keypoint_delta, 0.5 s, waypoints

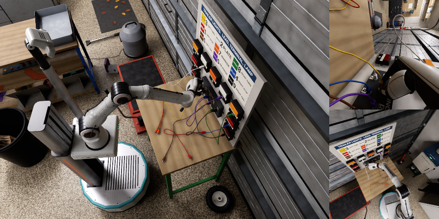R 198 1381 1019, 75 59 29, -36 0 93, 0, tips 23 54 176, 23 81 178, 9 64 89, -15 62 79, -31 59 72. Base. Camera 1564, -5 85 53, 100 5 0

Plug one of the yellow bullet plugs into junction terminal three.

R510501503502499501502499501t501527490i505472488m500500500r501500500l501500500 B500500500
